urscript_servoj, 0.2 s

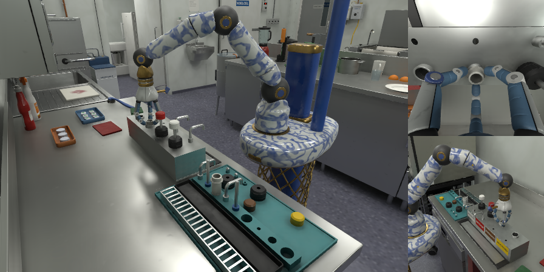R joints 35 34 -11 86 7 61 -96, 444 -346 1028, 1 0 -100, 66 75 0, 35, tips 0 -26 146, 22 13 147, -22 13 147. Torso joints 585. Base. Camera 993 511 1429, -64 -63 -43, -70 72 -1
servoj([0.6023, 0.5912, -0.1921, 1.4976, 0.1276, 1.0618, -1.6755])
rq_move(191)
set_thumb([0.000, -0.026, 0.146])
set_index([0.022, 0.013, 0.147])
set_middle([-0.022, 0.013, 0.147])
set_torso([0.585])
set_base([0.000, 0.000, 0.0000])

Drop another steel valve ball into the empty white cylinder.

rq_move(182)
set_thumb([0.000, -0.028, 0.146])
set_index([0.024, 0.014, 0.147])
set_middle([-0.025, 0.014, 0.147])
